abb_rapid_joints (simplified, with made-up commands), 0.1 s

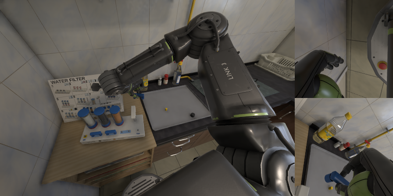R joints 119 19 -116 112 75 -102 116, 463 -146 1091, 1 -32 -95, 82 -54 19, 4, tips 15 34 124, 16 62 125, 7 45 63, -10 42 56, -22 42 51. L joints 25 29 -123 62 57 -37 105, 29 257 495, -76 -24 -61, -39 -59 71, 96, tips 15 12 123, 21 -106 124, 4 -106 125, -13 -107 122, -28 -104 102. Torso joints 473. Base. Head -25 45. Camera 96 -33 1444, 64 -30 -71, -42 -91 0
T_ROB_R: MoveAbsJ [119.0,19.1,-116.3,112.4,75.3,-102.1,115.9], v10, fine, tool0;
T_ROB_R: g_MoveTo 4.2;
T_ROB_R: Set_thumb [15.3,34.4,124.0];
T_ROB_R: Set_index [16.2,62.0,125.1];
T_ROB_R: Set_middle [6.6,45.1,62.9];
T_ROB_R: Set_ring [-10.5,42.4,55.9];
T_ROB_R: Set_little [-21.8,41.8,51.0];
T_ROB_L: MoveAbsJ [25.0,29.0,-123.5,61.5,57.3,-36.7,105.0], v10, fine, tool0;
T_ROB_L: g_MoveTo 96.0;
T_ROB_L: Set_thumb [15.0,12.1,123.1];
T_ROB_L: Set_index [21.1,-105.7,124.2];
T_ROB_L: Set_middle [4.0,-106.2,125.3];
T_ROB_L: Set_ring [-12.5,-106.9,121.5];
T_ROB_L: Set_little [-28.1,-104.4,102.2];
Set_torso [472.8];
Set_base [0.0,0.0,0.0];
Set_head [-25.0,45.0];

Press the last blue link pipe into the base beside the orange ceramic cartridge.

T_ROB_R: MoveAbsJ [121.4,11.9,-113.8,112.4,80.7,-101.9,118.2], v400, fine, tool0;
T_ROB_R: g_MoveTo 0.0;
T_ROB_R: Set_thumb [16.7,50.5,118.1];
T_ROB_R: Set_index [17.5,47.1,119.7];
T_ROB_R: Set_middle [6.5,45.2,63.0];
T_ROB_R: Set_ring [-10.2,42.4,55.9];
T_ROB_R: Set_little [-21.2,41.3,51.4];
T_ROB_L: MoveAbsJ [24.9,28.8,-123.4,61.2,57.5,-36.6,104.8], v20, fine, tool0;
Set_base [0.1,0.0,0.0];
Set_head [-24.9,45.0];
